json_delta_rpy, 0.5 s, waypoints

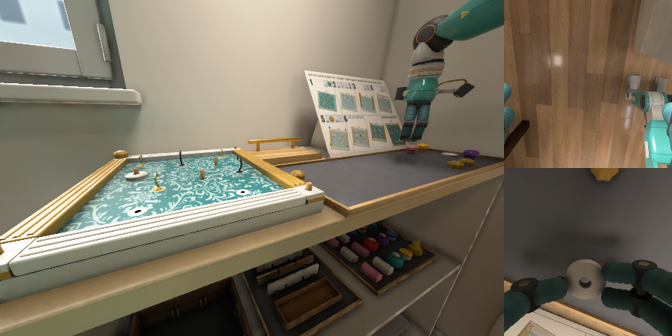R 433 -595 861, 0 -1 -100, -51 86 -1, 26, tips 0 -25 129, 12 18 131, -12 18 131. L 330 396 954, -2 8 -100, 2 -100 -8, 126, tips 0 75 145, 12 -74 147, -12 -74 147. Base. Head -23 17. Camera 177 -36 922, 88 -37 -29, -39 -92 0

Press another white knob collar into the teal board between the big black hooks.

{"right": {"position": {"x": 41.5, "y": 195.0, "z": -0.6}, "rotation": {"roll": 0.4, "pitch": 0.1, "yaw": 0.0}, "grip": 0.09, "thumb": {"thumb_x": 0.0, "thumb_y": 4.2, "thumb_z": -1.8}, "index": {"index_x": 0.0, "index_y": -4.3, "index_z": -1.5}, "middle": {"middle_x": 0.0, "middle_y": -3.2, "middle_z": -1.3}}, "left": {"position": {"x": 0.1, "y": 0.0, "z": 0.0}}, "base": {"forward": 0.0, "left": -0.1, "turn_left": 0.0}, "head": {"pan": 0.1, "tilt": 0.0}}
